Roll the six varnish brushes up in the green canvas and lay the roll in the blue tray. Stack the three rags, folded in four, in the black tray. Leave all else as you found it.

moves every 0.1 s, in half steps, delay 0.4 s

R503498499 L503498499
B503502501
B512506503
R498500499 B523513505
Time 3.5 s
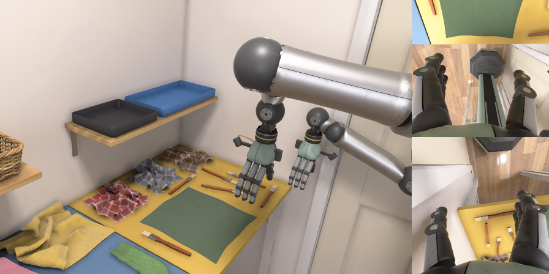C524 R608659534500600500440500420126t500425645i523574647m500574647r477574647e680631489 L551634470500600499561500579126t500576645i523426647m500426647r477426647e530532407

B533519507
B541524509
B547527511
B550529512
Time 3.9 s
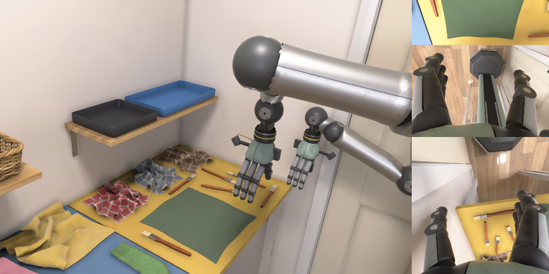C524 R603659535499600500440499420126t500425645i523574647m500574647r477574647e674631490 L547633470499600499560501580126t500576645i523426647m500426647r477426647e525532407

B549528512
B545526511
B540523510
B533519508
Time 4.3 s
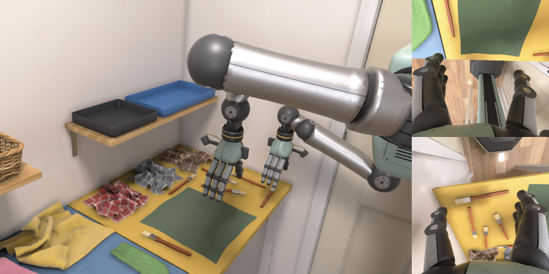C524 R575659535500600500443500418126t500425645i523574647m500574647r477574647e649631493 L521634470500600499557500582126t500576645i523426647m500426647r477426647e503532406

B523513505
B511506502
hold
hold
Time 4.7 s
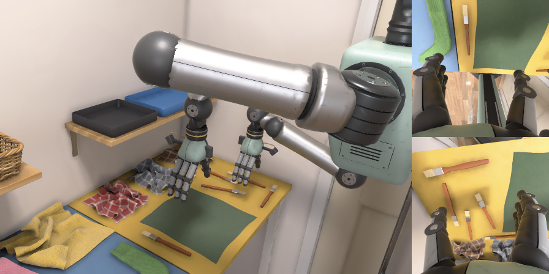C524 R551659535500600500445500416126t500425645i523574647m500574647r477574647e627631494 L499634467500600499555500584126t500576645i523426647m500426647r477426647e483532403

hold
hold
hold
hold
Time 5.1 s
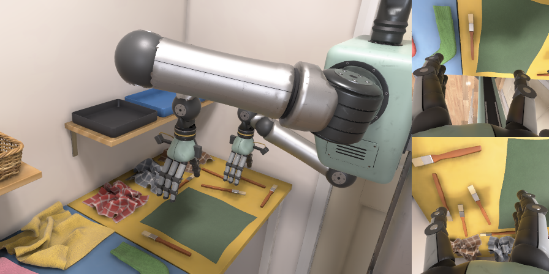C524 R549659535500600500446500416126t500425645i523574647m500574647r477574647e624631495 L497633467500600499555500584126t500576645i523426647m500426647r477426647e480532403

hold
hold
hold
hold
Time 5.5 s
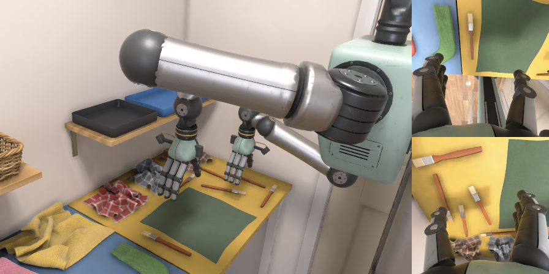C524 R547659535500600500446500416126t500425645i523574647m500574647r477574647e623631495 L496634467500600499555500584126t500576645i523426647m500426647r477426647e480532403

R500500500t500503500i500496500m500496500r500496500
Rt500507500i500493500m500493500r500493500
R499500502500498500500t500510500i500490500m500490500r500490500
R499502502t500511500i500490500m500490500r500490500
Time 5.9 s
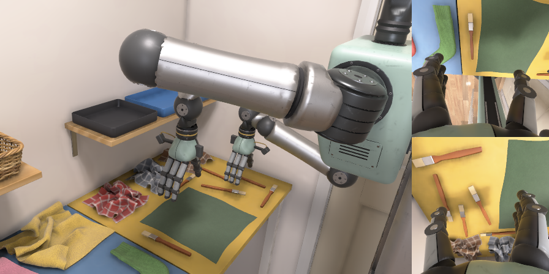C524 R548659535500600500446500416126t500425645i523574647m500574647r477574647e623631495 L497633467500600499555500584126t500576645i523426647m500426647r477426647e480532403

R499504502500498500500t500509500i500490500m500490500r500490500
R496504503500496500500t500507500i500489500m500489500r500489500
R495506504500496500500t500506499i500489499m500489499r500489499
R495506504500496500500t500506499i500489499m500489499r500489499
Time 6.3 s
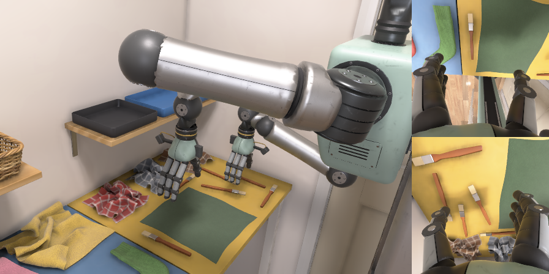C524 R547660535500600500447500415112t500434646i523563647m500563647r477563647e623631495 L496634467500600499555500584126t500576645i523426647m500426647r477426647e480532403

R494506503500494500500t500507500i500489500m500489500r500489500
R493508505500492500500t500508499i500489500m500489500r500489500
R492510507502492501500t500509499i500489500m500489500r500489500
R492510507501492503500t500510500i500488500m500488500r500488500
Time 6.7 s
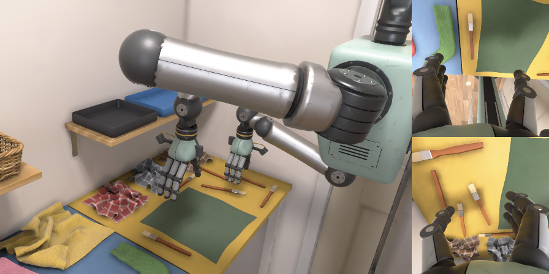C524 R546661536500600500449500414091t500442645i523550646m500550646r477550646e622631495 L496634467500600499555500584126t500576645i523426647m500426647r477426647e480532403

R491510509499492502500t500510500i500488500m500488500r500488500
R489512508500492500500t500510500i500488500m500488500r500488500
R489512508500492500500t500510500i500495500m500495500r500495500
R489512508500492500500t500510500i500495500m500495500r500495500
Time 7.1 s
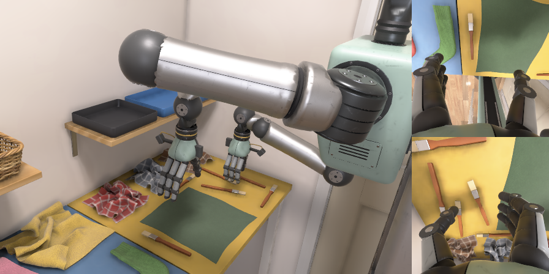C524 R544664538500600500454500411070t500450645i523538646m500538646r477538646e620630496 L496634467500600499555500584126t500576645i523426647m500426647r477426647e480532403

R489512508500492500500t500511500i500496500m500496500r500496500
R489512508500490500500t500512500
R489512508500490500500t500504500
R488512510502492501500t500514496i500492498m500492498r500492498
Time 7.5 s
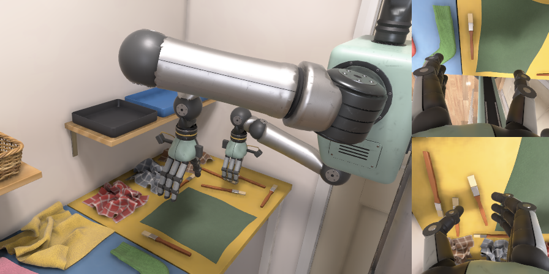C524 R541667540500600500460500408050t500461645i523528647m500528647r477528647e618630497 L496634467500600499555500584126t500576645i523426647m500426647r477426647e480532403

R490512510502492501500t500502500i500500501m500500501r500500501
R492510507500492500500t500502500i500499500m500499500r500499500
R493508505499492502500t500499502i500504501m500504501r500504501
R493508505499494502500t500500501i500502500m500502500r500502500
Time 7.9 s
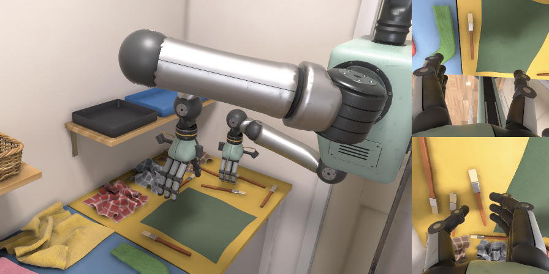C524 R538670542500600500466500406036t500470645i523524646m500524646r477524646e615630498 L496634467500600499555500584126t500576645i523426647m500426647r477426647e480532403

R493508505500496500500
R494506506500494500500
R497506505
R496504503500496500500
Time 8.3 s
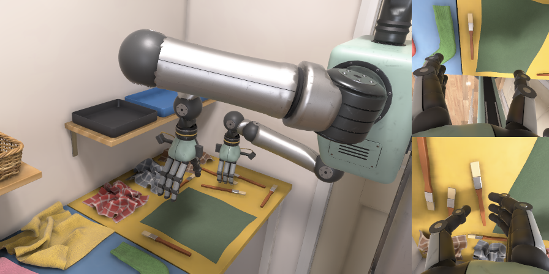C524 R536672543500600500472500404034t500473645i523524647m500524647r477524647e613629499 L496634467500600499555500584126t500576645i523426647m500426647r477426647e480532403

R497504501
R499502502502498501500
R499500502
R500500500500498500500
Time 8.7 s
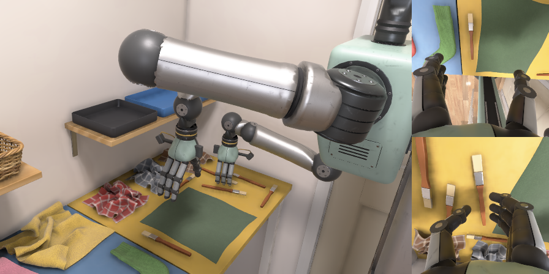C524 R535674544500600500475500403034t500473645i523525647m500525647r477525647e612629500 L496634467500600499555500584126t500576645i523426647m500426647r477426647e480532403

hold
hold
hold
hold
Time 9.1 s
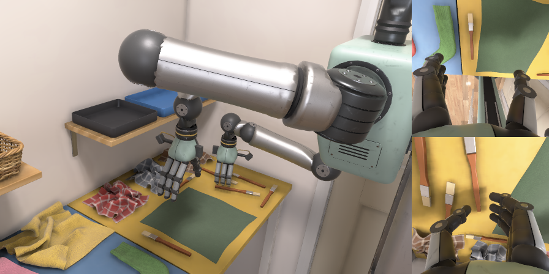C524 R534674545500600500476500403034t500473645i523525647m500525647r477525647e612629500 L496634467500600499555500584126t500576645i523426647m500426647r477426647e480532403

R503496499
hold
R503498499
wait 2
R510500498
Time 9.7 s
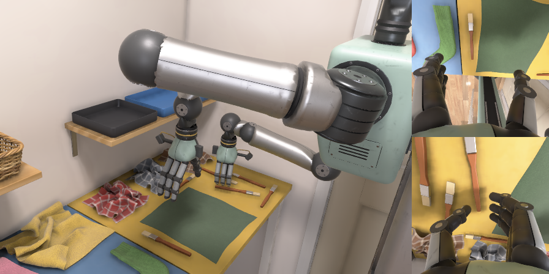C524 R534674545500600500477500403034t500473645i523525647m500525647r477525647e612629500 L496634467500600499555500584126t500576645i523426647m500426647r477426647e480532403

R517502498
R531506496
R543508496
R548510496
R548514496
R538518497
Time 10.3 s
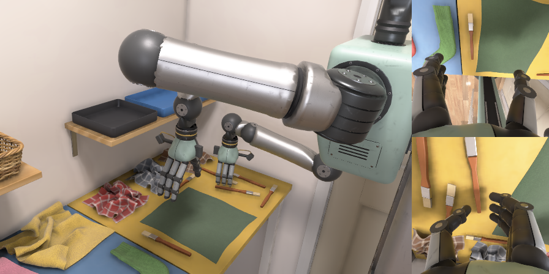C524 R536675544500600500477500403034t500473645i523525647m500525647r477525647e614629499 L496634467500600499555500584126t500576645i523426647m500426647r477426647e480532403

R526522498
R514522499
R507522499
R500516500
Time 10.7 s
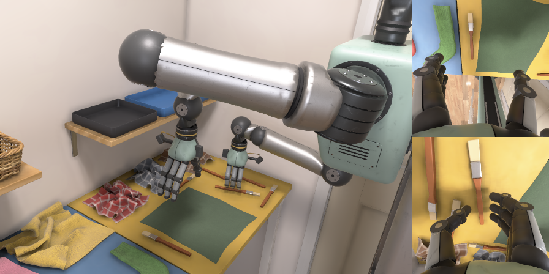C524 R546677544500600500477500403034t500473645i523525647m500525647r477525647e622631494 L497634467500600499555500584126t500576645i523426647m500426647r477426647e480532403

R501508498
R501502498
hold
hold
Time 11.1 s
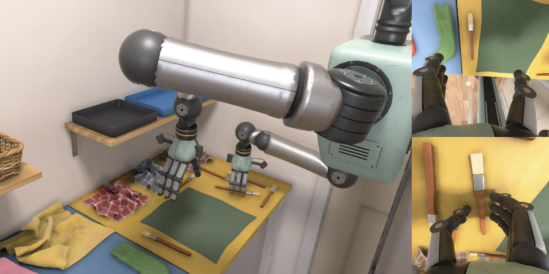C524 R549683544500600500477500403034t500473645i523525647m500525647r477525647e623631494 L496634467500600499555500584126t500576645i523426647m500426647r477426647e480532403

R503506499
R503508499r500501500
hold
Rm500501500
hold
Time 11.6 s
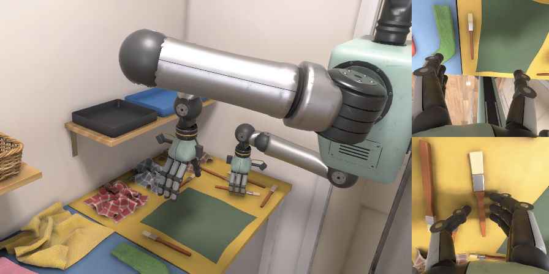C524 R548683544500600500477500403034t500473645i523525647m500525646r477525646e624631494 L497634467500600499555500584126t500576645i523426647m500426647r477426647e480532403

hold
R503508499t500504500i500497500m500497500r500497500
Rt500505500i500495500m500496500r500496500
hold
Rt500505500i500495500m500496500r500496500
Rt500505500i500496500m500496500r500496500
Ri500496500m500496500r500496500
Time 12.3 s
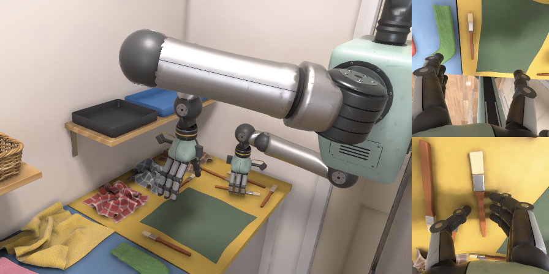C524 R548683544500600500477500403033t500473645i523524646m500524646r477524646e624631494 L497634467500600499555500584126t500576645i523426647m500426647r477426647e480532403

Rt500506499i500496500m500496500r500496500
Ri500496500m500496500r500496500
Ri500496500m500496500r500496500
Rt500505500i500496500m500496500r500496500
